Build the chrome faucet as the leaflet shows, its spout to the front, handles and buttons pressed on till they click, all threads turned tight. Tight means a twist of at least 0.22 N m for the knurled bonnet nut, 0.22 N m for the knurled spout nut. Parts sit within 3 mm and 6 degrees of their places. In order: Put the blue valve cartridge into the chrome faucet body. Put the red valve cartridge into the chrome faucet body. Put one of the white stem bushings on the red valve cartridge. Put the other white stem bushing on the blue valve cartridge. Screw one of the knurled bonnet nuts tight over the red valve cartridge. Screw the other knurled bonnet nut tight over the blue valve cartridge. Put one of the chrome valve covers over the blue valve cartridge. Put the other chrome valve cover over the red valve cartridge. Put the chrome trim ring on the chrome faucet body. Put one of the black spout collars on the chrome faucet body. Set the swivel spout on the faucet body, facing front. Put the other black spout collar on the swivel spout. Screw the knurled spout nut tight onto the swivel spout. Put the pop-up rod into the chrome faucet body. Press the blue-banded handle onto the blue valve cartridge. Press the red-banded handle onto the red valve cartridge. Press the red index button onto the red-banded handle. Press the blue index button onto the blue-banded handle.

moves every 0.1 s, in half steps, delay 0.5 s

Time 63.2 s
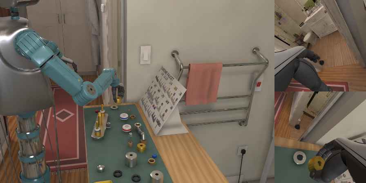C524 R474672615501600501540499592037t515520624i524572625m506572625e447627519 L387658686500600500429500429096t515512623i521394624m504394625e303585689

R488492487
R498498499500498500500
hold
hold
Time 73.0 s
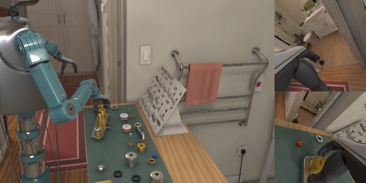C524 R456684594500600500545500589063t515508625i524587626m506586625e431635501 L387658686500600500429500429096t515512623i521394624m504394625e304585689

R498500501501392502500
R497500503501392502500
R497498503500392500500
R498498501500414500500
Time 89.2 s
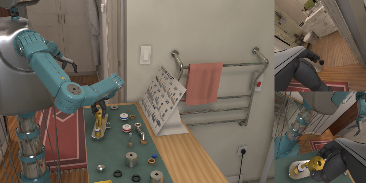C524 R457662546500600500423500564037t516520624i524572626m507572625e443608473 L387658686500600500429500429096t515512623i521394624m504394625e304585689

R496532476
R497546480
R500550492
R499542498
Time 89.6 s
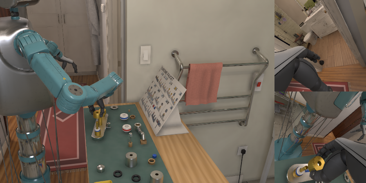C524 R456662547500600500421501561037t516520624i524572626m507572625e444608474 L387658686500600500429500429096t515512623i521394624m504394625e304585689

R500530500
hold
R500504500
hold
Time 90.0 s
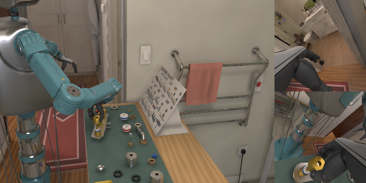C524 R456671543500600500421500561037t516520624i524572626m507572625e442610472 L387658686500600500429500429096t515512623i521394624m504394625e303585689

hold
R500516500
R501532502
R501534502
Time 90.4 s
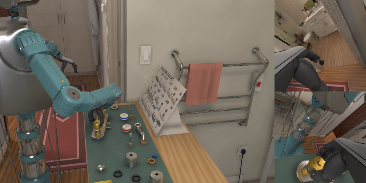C524 R456675543500600500421500561037t516520624i524572626m507572625e441611473 L387658686500600500429500429096t515512623i521394624m504394625e303585689

R502524499
R499512498
R500504500t500516497i499492498
hold
hold
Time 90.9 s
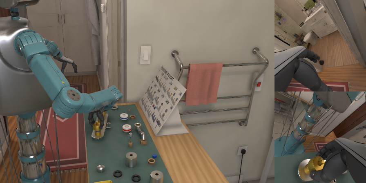C524 R456680544500600500421500561037t516520624i524572626m507572625e440614475 L387658686500600500429500429096t515512623i521394624m504394625e303585689

R500502500500538500500
R500502500500578500500
R499502498502596499500
R501502498502598499500
R502502499500596500500
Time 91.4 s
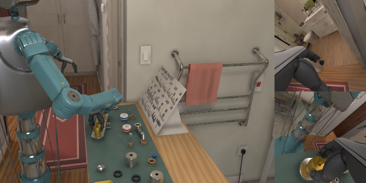C524 R456681543500600500421500561037t515520624i524572625m507572625e440614475 L387658686500600500429500429096t515512623i521394624m504394625e303585689

R500502500500594500500
R499502502502594499500e424528478
R501502502502592499500
R501500498500564500500
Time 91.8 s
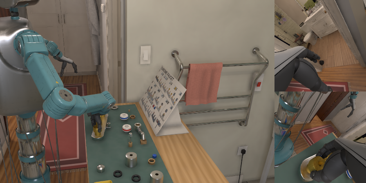C524 R456681543500600500470500595037t514520624i524572625m507573625e433608464 L387658686500600500429500429096t515512623i521394624m504394625e303585689

R501500498499528498500
R501502498t504516497
hold
hold
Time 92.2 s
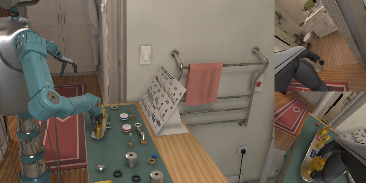C524 R456681544500600500535500594037t513520624i524571625m507572625e418612459 L387658686500600500429500429096t515512623i521394624m504394625e303585689

Rt501509499i499495500m500495499
R500500500t499501500i500499500m500499500
Rt499499500i500501500m500501500
Rt499498500m500502500
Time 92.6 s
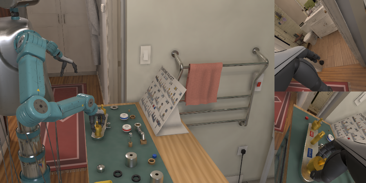C524 R456681544501600500546500589037t515520624i524572625m507573625e413616460 L387658686500600500429500429096t515512623i521394624m504394625e303585689

Rt499498500i500502500m500502500
R496500499t500497500i500502500m500503500
R471498493t500493500i500509500m500507500
R445496487t500488500i499513500m500512500
R428494484t500485500i499516500m500516499
R431494483t501485500i500515500m499515498
R468496479
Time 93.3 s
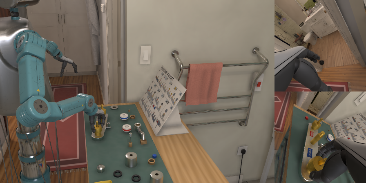C524 R456681544501600500546500589042t514517625i525575626m507575626e412616460 L387658686500600500429500429096t515512623i521394624m504394625e303585689

R509500479m500503500
R536502489m500498501
R548502500
R556502492m498497501
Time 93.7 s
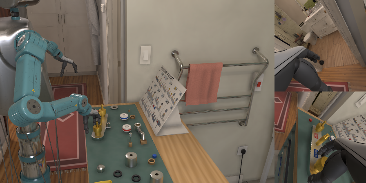C524 R445680541501600500546500589072t514504625i524590626m507592626e402613456 L387658686500600500429500429096t515512623i521394624m504394625e303585689

R558502477m497495501
R548502461m497493500
R533502452i498496500m498493500
R508502452i497492502m500498500e499462482
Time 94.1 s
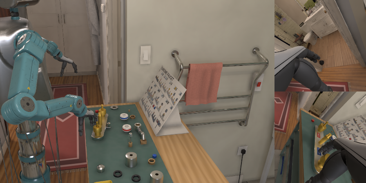C524 R446680538500600500546499589087t515496625i524597626m509600625e407610455 L387658686500600500429500429096t515512623i521394624m504394625e303585689

R487502456i499489502m501501500
R465504468i500489502
R448504482499500502500i502490502
R437504504i502494501m500501500
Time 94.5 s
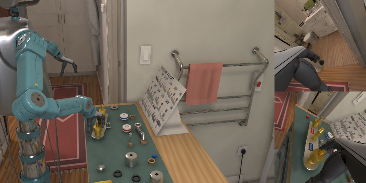C524 R457680534501600500546499589089t515496625i525605624m506596625e415604453 L388658686500600500429500429096t515512623i521394624m504394625e303585689

R438504522i503499500
R454502537i502503500
R467502548i502505500m502506500
R491504554m503511500
